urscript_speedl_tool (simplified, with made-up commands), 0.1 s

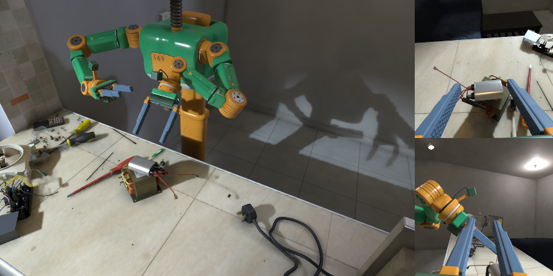R -239 414 732, 72 -32 -62, -65 2 -76, 30. L -147 490 616, -32 61 -73, -92 0 40, 80. Camera 681, 3 63 78, 100 -5 0

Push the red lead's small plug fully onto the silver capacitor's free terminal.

halt
